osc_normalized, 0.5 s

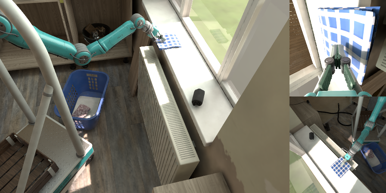R 1044 -474 932, 55 -55 -63, -44 45 -77, 0. Camera -91 -977 1813, 56 30 -77, 53 -85 5

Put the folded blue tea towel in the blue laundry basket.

[-0.145, 0.139, 0.167, -0.162, -0.170, 0.002, 0.17]
